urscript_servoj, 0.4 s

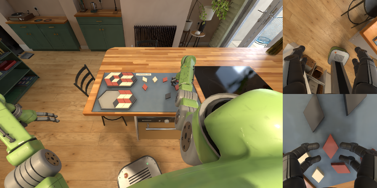R joints 41 42 9 51 134 128 51, 514 -576 33, 0 0 -100, 74 68 0, 47, tips 19 -32 131, 18 31 131, -18 31 130, -18 -31 131. L joints 23 0 83 33 67 -156 151, 508 380 154, 0 0 -100, 29 -96 0, 126, tips 18 74 147, 18 -74 147, -18 -74 147, -18 74 147. Torso joints 801. Base. Head -25 53. Camera 102 -32 710, 55 -25 -80, -42 -91 0
servoj([0.7179, 0.7397, 0.1581, 0.8865, 2.3450, 2.2296, 0.8869]) # right
rq_move(160) # right
set_thumb([0.019, -0.032, 0.131]) # right
set_index([0.018, 0.031, 0.131]) # right
set_middle([-0.018, 0.031, 0.130]) # right
set_ring([-0.018, -0.031, 0.131]) # right
servoj([0.4079, 0.0063, 1.4457, 0.5723, 1.1725, -2.7264, 2.6326]) # left
rq_move(0) # left
set_thumb([0.018, 0.074, 0.147]) # left
set_index([0.018, -0.074, 0.147]) # left
set_middle([-0.018, -0.074, 0.147]) # left
set_ring([-0.018, 0.074, 0.147]) # left
set_torso([0.801])
set_base([0.000, 0.000, 0.0000])
set_head([-0.4307, 0.9181])

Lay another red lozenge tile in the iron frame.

servoj([0.7161, 0.7499, 0.1271, 0.8731, 2.3786, 2.1749, 0.9224]) # right
rq_move(177) # right
set_thumb([0.019, -0.028, 0.131]) # right
set_index([0.018, 0.026, 0.131]) # right
set_middle([-0.018, 0.026, 0.130]) # right
set_ring([-0.018, -0.026, 0.131]) # right
set_base([0.000, 0.000, 0.0002])
